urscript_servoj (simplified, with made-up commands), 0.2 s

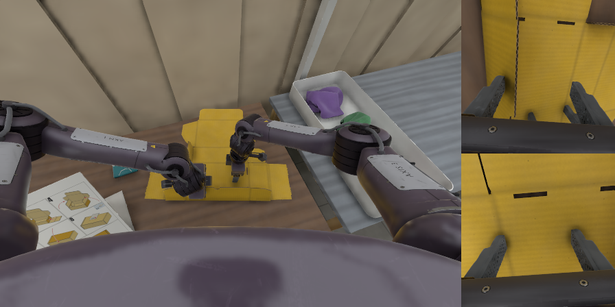R joints 60 13 -97 65 -60 -17 48, 464 -17 795, 0 10 -100, -100 0 0, 79. L joints 75 35 -120 114 -46 -47 67, 390 104 866, 39 -4 -92, 92 1 39, 80. Torso joints 843. Base. Head 0 60. Camera 120 0 1537, 50 0 -87, 0 -100 0
right: servoj([1.0505, 0.2189, -1.6882, 1.1301, -1.0536, -0.2953, 0.8344])
right: rq_move(71)
left: servoj([1.3120, 0.6090, -2.0909, 1.9810, -0.8057, -0.8128, 1.1775])
left: rq_move(69)
set_torso([0.843])
set_base([0.000, 0.000, 0.0000])
set_head([0.0012, 1.0454])

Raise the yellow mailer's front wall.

right: servoj([1.0242, 0.2147, -1.7046, 1.1118, -1.0197, -0.2944, 0.8174])
right: rq_move(70)
left: servoj([1.3185, 0.7324, -2.1428, 2.0810, -0.7333, -0.8069, 1.1017])
left: rq_move(70)
set_torso([0.842])
set_base([0.000, 0.000, 0.0005])
